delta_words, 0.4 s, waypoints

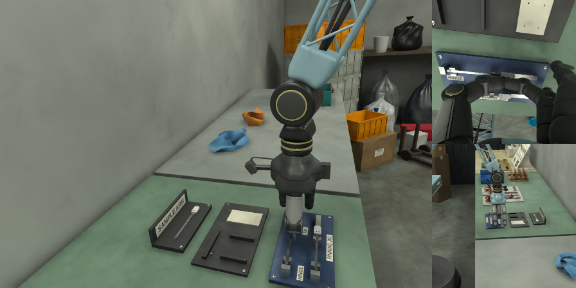R 141 402 519, 0 100 0, 29 0 96, 0, tips 0 -11 157, 30 94 176, 0 8 159, -30 94 176. Camera 440, -3 36 93, 100 8 0

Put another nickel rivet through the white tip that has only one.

R down 3t500508495i500500500m500487492r500500500
